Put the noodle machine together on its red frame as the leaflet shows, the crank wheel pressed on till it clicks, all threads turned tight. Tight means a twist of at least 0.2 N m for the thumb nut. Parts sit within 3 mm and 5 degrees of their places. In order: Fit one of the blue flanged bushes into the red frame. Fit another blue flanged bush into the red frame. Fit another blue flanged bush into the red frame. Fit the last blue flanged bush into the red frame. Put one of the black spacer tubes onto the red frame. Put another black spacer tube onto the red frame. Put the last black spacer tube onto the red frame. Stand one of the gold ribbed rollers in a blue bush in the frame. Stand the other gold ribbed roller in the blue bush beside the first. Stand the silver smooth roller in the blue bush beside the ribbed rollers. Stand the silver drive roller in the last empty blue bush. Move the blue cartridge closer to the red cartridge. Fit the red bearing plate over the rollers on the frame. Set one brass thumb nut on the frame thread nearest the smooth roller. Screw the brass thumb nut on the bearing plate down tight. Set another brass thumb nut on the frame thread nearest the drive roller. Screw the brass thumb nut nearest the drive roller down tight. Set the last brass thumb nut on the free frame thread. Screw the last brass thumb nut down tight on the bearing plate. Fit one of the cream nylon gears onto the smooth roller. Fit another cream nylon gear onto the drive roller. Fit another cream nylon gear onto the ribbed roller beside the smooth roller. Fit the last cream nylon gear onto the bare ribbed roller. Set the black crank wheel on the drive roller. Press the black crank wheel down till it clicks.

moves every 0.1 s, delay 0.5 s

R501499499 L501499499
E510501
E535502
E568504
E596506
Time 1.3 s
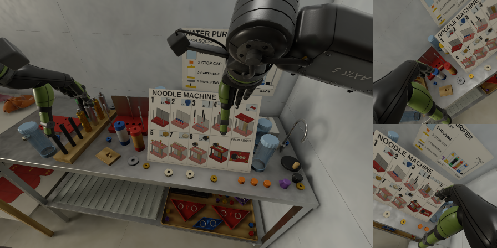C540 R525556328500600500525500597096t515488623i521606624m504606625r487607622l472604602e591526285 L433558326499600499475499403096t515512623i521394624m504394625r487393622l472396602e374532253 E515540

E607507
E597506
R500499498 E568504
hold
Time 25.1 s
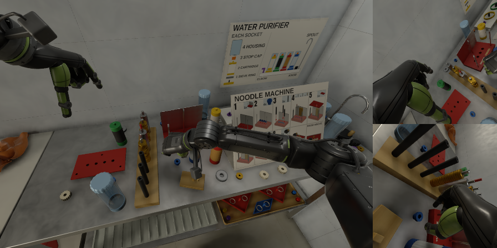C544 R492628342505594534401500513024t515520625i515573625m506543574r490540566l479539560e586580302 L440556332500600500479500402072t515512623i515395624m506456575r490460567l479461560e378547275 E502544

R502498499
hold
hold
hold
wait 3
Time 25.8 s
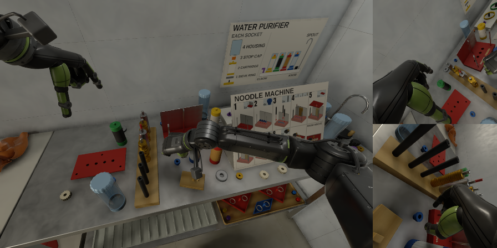C544 R492628342504594534401500513024t515520625i515573625m506543574r490540566l479539560e586580302 L440556332500600500479500402072t515512623i515395624m506456575r490460567l479461560e378547275 E502544

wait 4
R503508501e500501499
R504517502e500504498
R504520502
R502519501
R501517500
R501514499
R501508499
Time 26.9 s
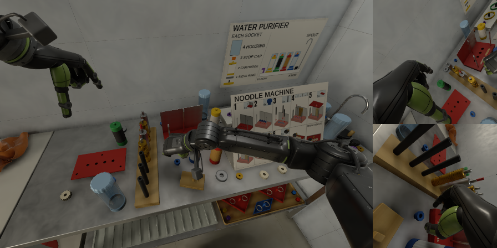C544 R493631342505594534401500513024t515520625i515573625m506543574r490540566l479539560e586580302 L440556332500600500479500402072t515512623i515395624m506456575r490460567l479461560e378547275 E502544

hold
hold
R501499498
hold
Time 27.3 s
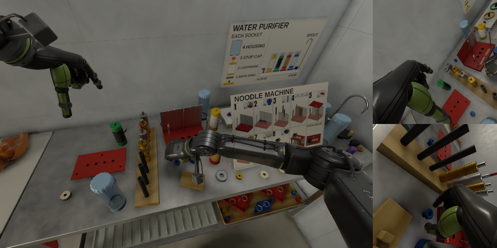C544 R493639343504594534401500513024t515520625i515573625m506543574r490540566l479539560e586584300 L440556332500600500479500402072t515512623i515395624m506456575r490460567l479461560e378547275 E502544

R501499499
hold
hold
hold
hold
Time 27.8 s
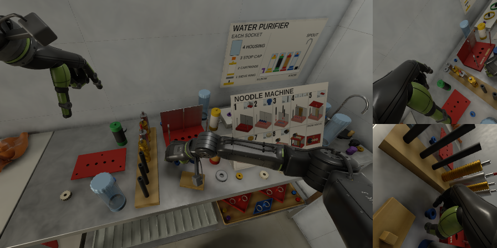C544 R493640343504594534401500513024t515520625i515573625m506543574r490540566l479539560e585585300 L440556332500600500479500402072t515512623i515395624m506456575r490460567l479461560e378547275 E502544

Rt501503500
Rt500513500i500489500
hold
Rt500506500i500489500
Ri500499499
Rt501509497i501492497m500500499r500500499l500500499
Rt502518494i502485495m500500497r500500497l500500497
Rt502522492i503480493l501500497
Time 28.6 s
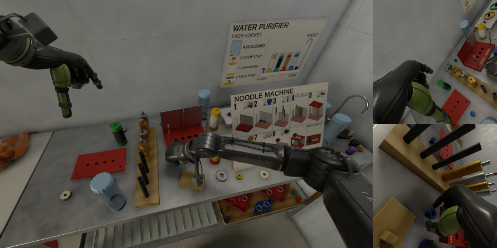C544 R493640343504594534401500513014t515527625i515568626m506543574r490540566l479539560e586585300 L440556332500600500479500402072t515512623i515395624m506456575r490460567l479461560e378547275 E502544

Rm500500497r500500497
Ri504479493m500500497r500500497l501501498
Rt501516495i503482494m500500497l501501498
Rt501509498i502488497m500500497r500500497l500500498
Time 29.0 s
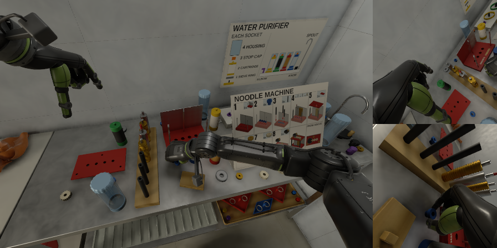C544 R493640343504594534401500513010t515530625i515565625m506543574r490540566l478539559e585585300 L440556332500600500479500402072t515512623i515395624m506456575r490460567l479461560e378547275 E502544

Rt501507498i501491498m500500497r500500497l500500498
Rm500500497l500500498
Rm500500497r500501497l500501498
Rt501509498m500500497l500501498
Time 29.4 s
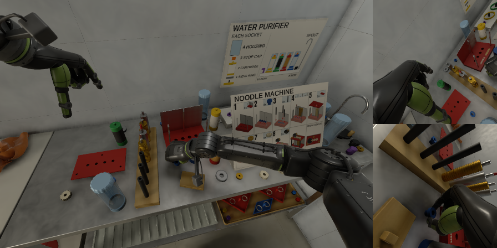C544 R493640343504594534401500513008t515532624i516565625m506544569r490540562l479540556e585585300 L440556332500600500479500402072t515512623i515395624m506456575r490460567l479461560e378547275 E502544

hold
Rm500501499r499501499l500501499
hold
hold
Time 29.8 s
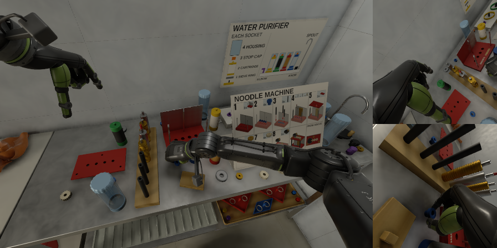C544 R493640343504594534401500513009t515530624i516565625m506544566r490540559l479540553e585585300 L440556332500600500479500402072t515512623i515395624m506456575r490460567l479461560e378547275 E502544

Rr500502499
R501492499500501500500
R501477499500503500500
R501461499500506500500
R501451500500511500500
R501447501500514500500
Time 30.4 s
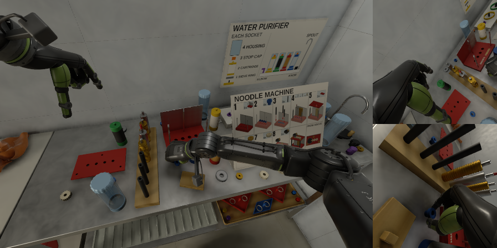C544 R493640343504594534401500513010t515530624i516565625m506545563r490542556l478542551e586585300 L440556332500600500479500402072t515512623i515395624m506456575r490460567l479461560e378547275 E502544

R503447504500515500500
R506448510500516500500e495472510
R511451517500516500500
R515455524500516499500
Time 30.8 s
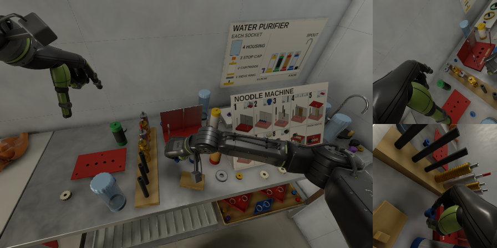C544 R493632343506594534402500518010t515530624i516565625m506545563r490543556l478542551e586582301 L440556332500600500479500402072t515512623i515395624m506456575r490460567l479461560e378547275 E502544

R519462531499516499500
R522468536500515500500
R524474540500515500500
R525483541500516500500t501511497i501489497
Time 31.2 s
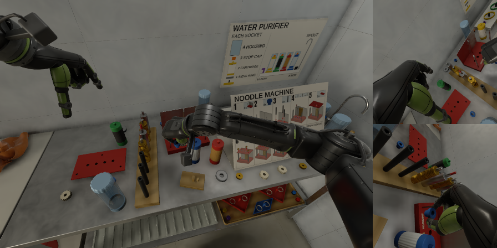C544 R495609345513594532408499539010t515530624i516565625m506545563r490543556l478542551e584572305 L440556332500600500479500402072t515512623i515395624m506456575r490460567l479461560e378547275 E502544

R524496540501516500500t501510497i501490497
R520510531501513500500t501512496i501488496
R512523517501510500500t501514496i502485496e496506501
R505524505501506500500t501513496i502487496m500501499e496509501
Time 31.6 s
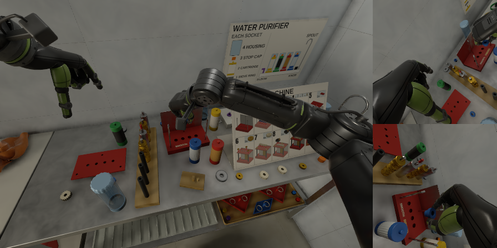C544 R502593358520594527420500560010t515530624i516565625m506545563r490543556l478542551e583562307 L440557332500600500479500402072t515512623i515395624m506456575r490460567l479461560e378547275 E502544

R501512500t501510497i502489497e498507500
Rt501508498i502491498
R501499498500500500500
hold
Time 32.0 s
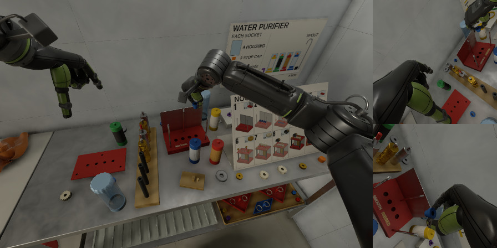C544 R512591375526594522435500576009t515530624i515564625m507545563r490543556l478542551e580560308 L440557332500600500479500402072t515512623i515395624m506456575r490460567l479461560e378547274 E502544

R501499499i501491497
hold
hold
hold
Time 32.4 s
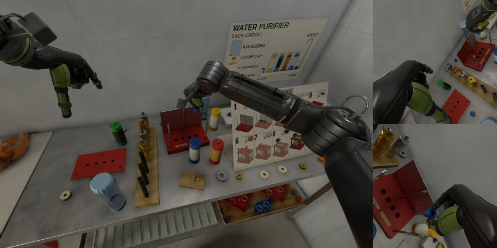C544 R513597376527594521439500579010t515530624i516564625m507545562r490543556l478542551e580562308 L440556332500600500479500402072t515512623i515395624m506456575r490460567l479461560e378547274 E502544

hold
hold
hold
hold
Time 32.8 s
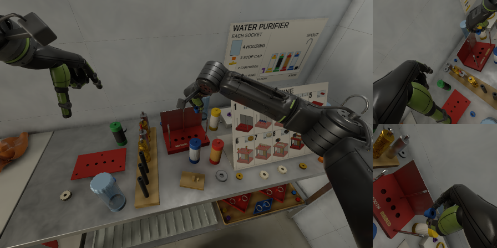C544 R513597376527594521439500579010t515530624i516564625m507546562r490543556l478542551e580562308 L440556332500600500479500402072t515512623i515395624m506456575r490460567l479461560e378547274 E502544

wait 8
R502512499
R503525500
R504531500
R504531501
R503531500
R502531499
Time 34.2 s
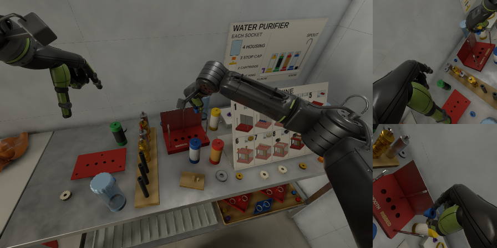C544 R513597376527594521439500579010t515530624i516564625m507546562r490543556l478542551e580562308 L440556332500600500479500402072t515512623i515395624m506456575r490460567l479461560e378547274 E502544

R501530499
R501531499e497513497
R501530499e497512497
R501526499e497512497
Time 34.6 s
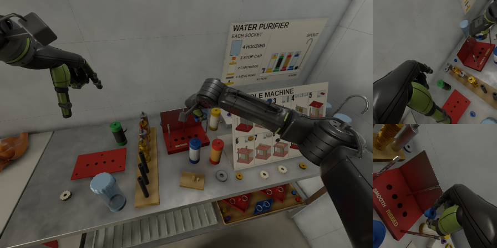C544 R514611377527594521439500579010t515530624i516564625m507546562r490543556l478542551e580569307 L440556332500600500479500402072t515512623i515395624m506456575r490460567l479461560e378547274 E502544

R500516498
R500504499
hold
hold
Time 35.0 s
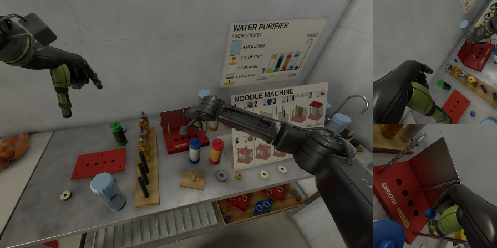C544 R514625377527594521439500579010t515530624i516564625m507546562r490543556l478542551e580576305 L440557332500600500479500402072t515512623i515395624m506456575r490460567l479461560e378547274 E502544

hold
hold
hold
hold
hold
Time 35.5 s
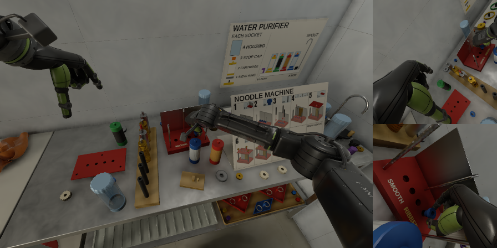C544 R514631377527594521439500579010t515530624i516564625m507546562r490543556l478542551e579579305 L440556332500600500479500402072t515512623i515395624m506456575r490460567l479461560e378547274 E502544

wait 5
R501501499
R500503498
R500504498
R500504499
R501504499
R501504499
hold
hold
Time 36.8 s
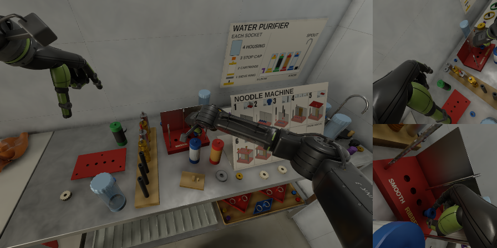C544 R514632377527594521439500579010t515530624i516564625m507546562r490543556l478542551e579580304 L440556332500600500479500402072t515512623i515395624m506456575r490460567l479461560e378547274 E502544

hold
hold
hold
hold
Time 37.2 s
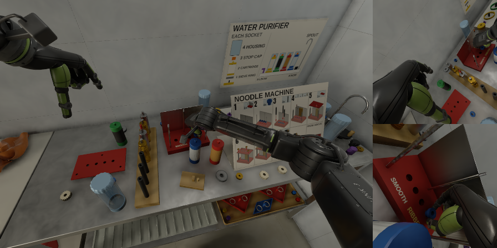C544 R514634377527594521439500579010t515530624i516564625m507546562r490543556l478542551e578581304 L440556332500600500479500402072t515512623i515395624m506456575r490460567l479461560e378547274 E502544

hold
hold
hold
hold
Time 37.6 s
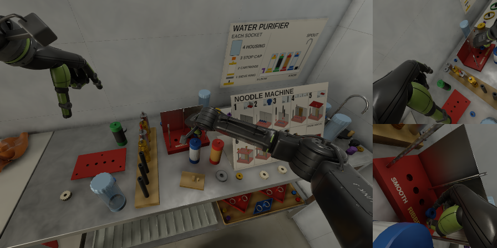C544 R514634377527594521439500579010t515530624i516564625m507546562r490543556l478542551e578581304 L440556332500600500479500402072t515512623i515395624m506456575r490460567l479461560e378547274 E502544

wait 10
R501502499
R501505498
R500505498
Rt500510497i501490497
Rt502512497i502488497
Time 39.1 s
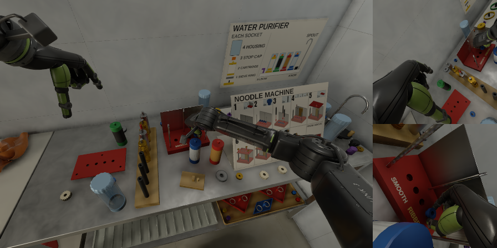C544 R514634377527594521439500579010t515530624i516564625m507546562r490543556l478542551e578581304 L440556332500600500479500402072t515512623i515395624m506456575r490460567l479461560e378547274 E502544

Rt502515496i502486496
R502502499t503517495i503484495
Rt503519494i503482494
Rt503520493i503480493
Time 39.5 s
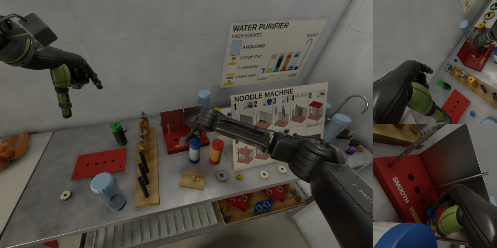C544 R514635377527594521439500579010t514530624i515564625m507546562r490543556l478542551e578582304 L440556332500600500479500402072t515512623i515395624m506456575r490460567l479461560e378547275 E502544

hold
hold
hold
hold
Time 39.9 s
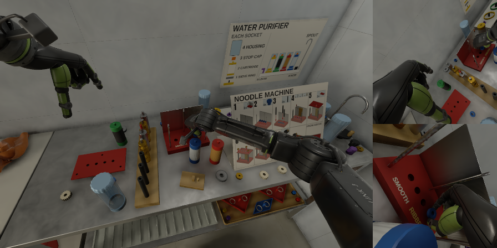C544 R514635377527594521439500579009t514531624i515564625m507545562r490543556l478542551e578582304 L440556332500600500479500402072t515512623i515395624m506456575r490460567l479461560e378547275 E502544

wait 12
Rt504519494
hold
hold
hold
hold
Rt502511497i502489497 L499508497501505501500t500490502i500516502
Rt500501500i500499500 L496520495502511502500t500488502i500517502
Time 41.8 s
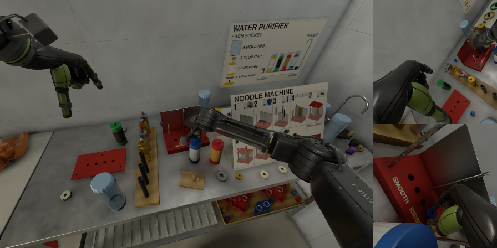C544 R514635377527594521439500579009t514531624i515564625m507545562r490543556l478542551e578582304 L440556332500600500479500402072t515512623i515395624m506456575r490460567l479461560e378547275 E502544

Rt500498500i500502500 L494536493502515503500t500487501i500514501
R501500499t500496500i500504500 L493548492502517503500t500490500i500511500
R502488499t500496500i500504500 L493553493502517503500t500491500i500510500
R502473499 L493553493503517503500t500491500i500510500
R502463499t501497500m500499504r500499502l500499501 L494553492503517503500t500491500i500504500
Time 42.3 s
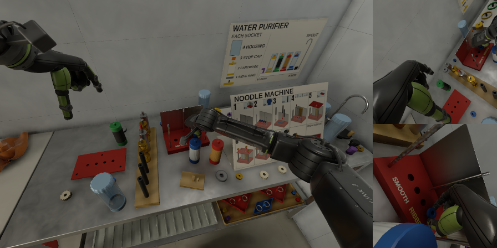C544 R514635377527594521439500579009t514531624i515564625m507545562r490543556l478542551e578582304 L439559331499600501474500403061t515507624i515404626m506456575r490460567l479461560e377548273 E502544

R501461499i500501500m500498507r500498506l501498505 L494552492503517503500t500492500i500505500
R501460499t501498500m500499508r500499504l500499504e502478506 L493553492503517503500t500491500
R501460499m500499507r500497504l501498504 L492553493502517503500t500492499i501513498m500500499r500499499l500500499
R501460499i500501500m500500502r500498504l501498503 L493554493502517503500t500498499i500502499
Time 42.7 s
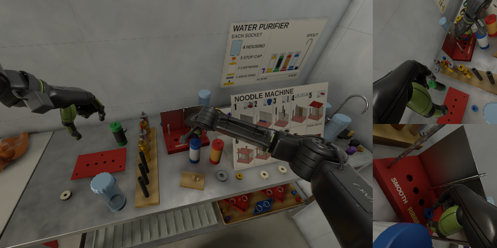C544 R514632377527594521439500579016t514526624i515568625m507545562r490543556l478542551e578581304 L436580329495600504451501413040t515493625i515419626m506456575r490460567l479461560e372554260 E502544

R501460499500501500500m500500502l501499503 L494552493503517503500t500499500i500499500
R503457498499503502500m500500502 L495546494503515503500m500500501
R507453495498505504500r500500502l500500501 L497537496502512503500
R514451489498507505500m500500502l500500501 L499521497501508502500
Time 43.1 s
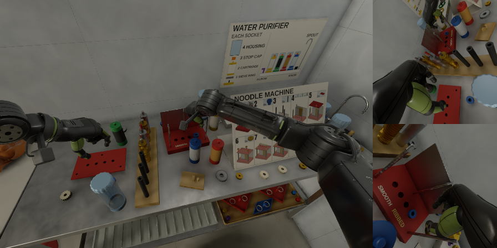C544 R514616377527594521439500579018t515524624i515570625m507544570r490541560l478540555e580573306 L432603326493599509430502428027t515482625i515425626m506456575r490460566l479461560e369555249 E502544

R521454483498508505500r500501501e516478496 L501506498
R528460476498508505500r500501501e525482491 L501499499
R534467472498508505500e529486488
R537473469497508505500
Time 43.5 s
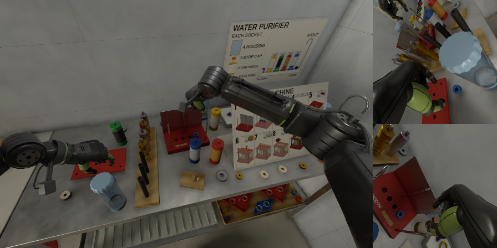C544 R515598376526595519441499581019t515524624i515571625m507543573r490539564l479539558e581565308 L430625323491599514416500446024t515480625i515427625m506456574r490459566l479461559e369557247 E502544

R538475468497508505500
R538476468497508505500
R538477468497508505500
R538476467497508505500
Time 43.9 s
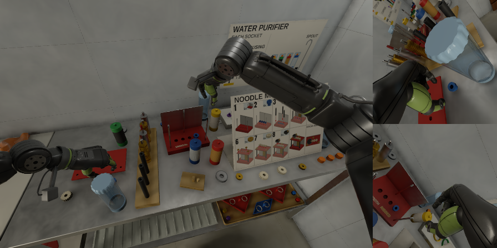C544 R524581368520597514451497587019t515524624i515571625m507543574r490540566l479539559e588557306 L429629323491598515413500450024t515480625i515427625m506456575r490459566l479461559e369559248 E502544

R538476467497508505500
R538476468497508504500
R539476468497508505500e526490470
R538477467497507505500
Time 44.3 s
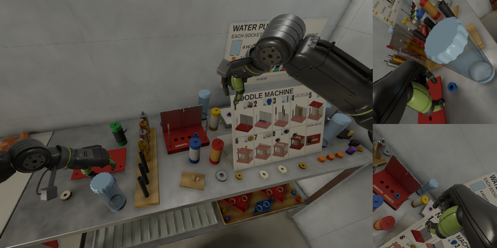C544 R539570355514599509462497592019t515524624i515571625m507543574r490540566l479539559e603553298 L429629323491598515413500450024t515480625i515427625m506456575r490459566l479461559e369559248 E502544

R537479468498507505500
R529493475498507504500
R521507482498506503500
R510509491498503502500
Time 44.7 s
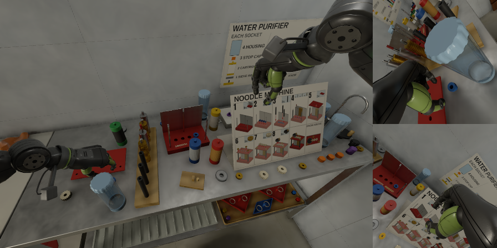C544 R555559341508600504474498596019t515524624i515571625m507543574r490540566l479539559e615551287 L429629323491598515413500450024t515480625i515427625m506456575r490459566l479461559e369559248 E502544

R504503497
hold
hold
hold
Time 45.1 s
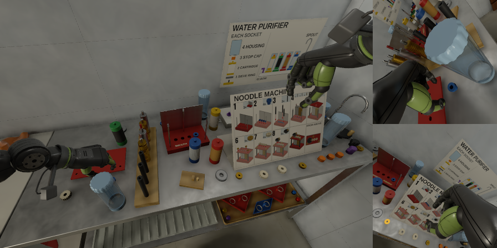C544 R568554329501600501484499599019t515524624i515571625m507543574r490540566l479539559e625548274 L429628324491598515413500450024t515480625i515427625m506456575r490459566l479461559e369559249 E502544

hold
hold
R500500498 L500499499
hold
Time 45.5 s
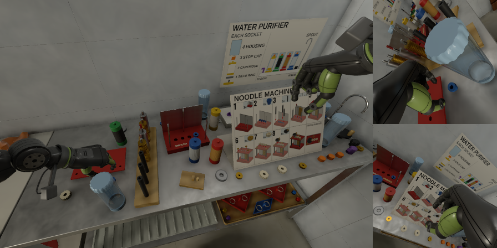C544 R570556328500600500486500599019t515524624i515571625m507543574r490540566l479539559e627550269 L429628323491598515413500450024t515480625i515427625m506456575r490459566l479461559e369559248 E502544

R500499499
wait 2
L504508495
L508516491
L508519492
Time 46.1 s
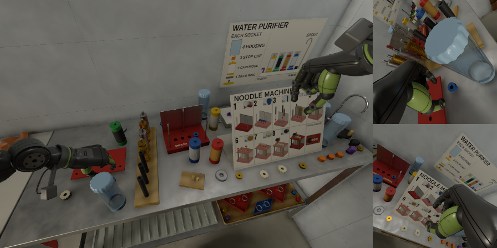C544 R570556328500600500486500599019t515524624i515571625m507543574r490540566l479539559e627550269 L429628324491598515413500450024t515480625i515427625m506456575r490459566l479461559e369559248 E502544

L505519495
L502518498
L500517499e501502506
L500510499
hold
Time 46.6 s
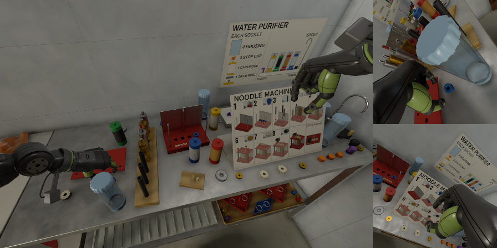C544 R570556328500600500486500599019t515524624i515571625m507543574r490540566l479539559e627550270 L430632322491598515413500450024t515480625i515427625m506456575r490459566l479461559e369560249 E502544

hold
R500499498
Lt500492500i500506500
L501498499t500487500i500512500
